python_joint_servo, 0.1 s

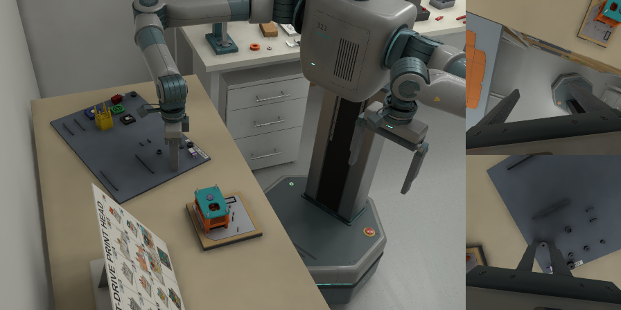R joints 88 41 -99 105 -94 81 -73, 594 -212 25, 0 -1 -100, -68 -73 0, 32. L joints 110 66 -88 124 109 -102 61, 454 347 251, 0 0 -100, 0 -100 0, 128. Torso joints 642. Base. Camera 1342 647 1043, -58 -49 -66, -67 74 4
right.servo_j([1.541, 0.714, -1.723, 1.825, -1.646, 1.411, -1.273])
right.gripper.move(0.032)
left.servo_j([1.924, 1.145, -1.528, 2.168, 1.900, -1.785, 1.063])
left.gripper.move(0.128)
torso.move(0.642)
base.move(0.000, 0.000, 0.000)

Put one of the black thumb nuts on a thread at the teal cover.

right.servo_j([1.541, 0.712, -1.723, 1.824, -1.645, 1.412, -1.272])
right.gripper.move(0.000)
